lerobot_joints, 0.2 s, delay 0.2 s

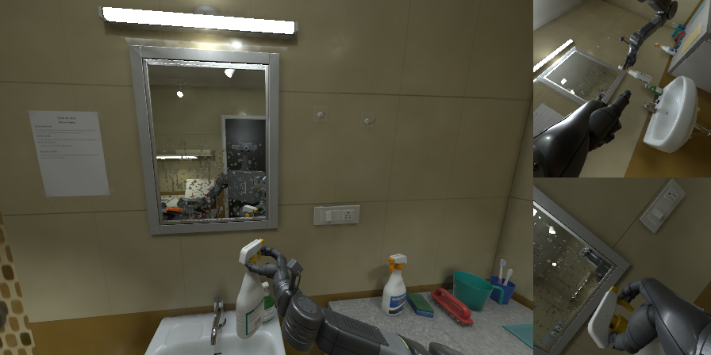R joints -24 57 19 141 163 64 -20, 414 -427 1208, 99 15 0, 15 -99 1, 57, tips 13 10 124, 23 81 125, 6 83 125, -10 43 56, -22 42 51. L joints 10 40 -8 108 109 -58 -86, 427 157 1040, 49 -56 -67, 7 79 -61, 0, tips 69 -93 79, 22 -46 75, 5 -40 69, -11 -40 69, -29 -50 79. Torso joints 394. Base. Head -48 9. Camera 51 -72 1545, 66 -74 -16, -75 -67 0
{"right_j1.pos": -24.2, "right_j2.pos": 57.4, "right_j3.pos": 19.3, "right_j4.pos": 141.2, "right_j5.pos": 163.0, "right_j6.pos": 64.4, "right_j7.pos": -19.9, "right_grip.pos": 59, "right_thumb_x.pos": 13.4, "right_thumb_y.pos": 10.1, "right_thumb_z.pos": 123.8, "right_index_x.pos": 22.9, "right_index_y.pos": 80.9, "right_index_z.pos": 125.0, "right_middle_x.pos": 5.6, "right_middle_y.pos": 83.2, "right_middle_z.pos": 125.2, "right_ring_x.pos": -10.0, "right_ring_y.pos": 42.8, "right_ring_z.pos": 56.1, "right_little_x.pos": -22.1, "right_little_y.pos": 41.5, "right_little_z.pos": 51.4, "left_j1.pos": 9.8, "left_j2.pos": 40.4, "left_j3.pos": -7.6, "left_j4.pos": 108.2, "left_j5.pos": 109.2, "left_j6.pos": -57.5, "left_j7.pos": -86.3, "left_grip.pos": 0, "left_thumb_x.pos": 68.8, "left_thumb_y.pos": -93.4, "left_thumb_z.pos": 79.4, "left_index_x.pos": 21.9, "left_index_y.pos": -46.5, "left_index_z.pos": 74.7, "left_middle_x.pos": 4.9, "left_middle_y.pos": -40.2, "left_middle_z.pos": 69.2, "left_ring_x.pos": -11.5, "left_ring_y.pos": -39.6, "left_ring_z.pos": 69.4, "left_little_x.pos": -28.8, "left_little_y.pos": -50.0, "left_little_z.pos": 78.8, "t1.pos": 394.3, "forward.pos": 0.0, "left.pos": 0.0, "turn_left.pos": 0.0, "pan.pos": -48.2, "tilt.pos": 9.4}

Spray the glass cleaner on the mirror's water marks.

{"right_j1.pos": -20.3, "right_j2.pos": 79.1, "right_j3.pos": 8.3, "right_j4.pos": 138.6, "right_j5.pos": 164.1, "right_j6.pos": 63.2, "right_j7.pos": 0.2, "right_grip.pos": 44, "right_thumb_x.pos": 20.7, "right_thumb_y.pos": 19.9, "right_thumb_z.pos": 123.2, "right_index_x.pos": 23.5, "right_index_y.pos": 78.0, "right_index_z.pos": 124.6, "right_middle_x.pos": 5.9, "right_middle_y.pos": 77.8, "right_middle_z.pos": 124.4, "right_ring_x.pos": -10.2, "right_ring_y.pos": 42.6, "right_ring_z.pos": 56.3, "right_little_x.pos": -21.8, "right_little_y.pos": 41.5, "right_little_z.pos": 51.3, "left_j1.pos": 9.7, "left_j2.pos": 40.6, "left_j3.pos": -7.5, "left_j4.pos": 108.6, "left_j5.pos": 109.0, "left_j6.pos": -57.4, "left_j7.pos": -86.3, "left_grip.pos": 0, "left_thumb_x.pos": 64.5, "left_thumb_y.pos": -95.9, "left_thumb_z.pos": 79.6, "left_index_x.pos": 22.0, "left_index_y.pos": -46.0, "left_index_z.pos": 71.0, "left_middle_x.pos": 5.2, "left_middle_y.pos": -41.8, "left_middle_z.pos": 64.7, "left_ring_x.pos": -11.5, "left_ring_y.pos": -39.7, "left_ring_z.pos": 65.5, "left_little_x.pos": -28.8, "left_little_y.pos": -49.8, "left_little_z.pos": 77.2, "t1.pos": 394.1, "forward.pos": 0.0, "left.pos": 0.0, "turn_left.pos": 0.0, "pan.pos": -48.2, "tilt.pos": 9.4}
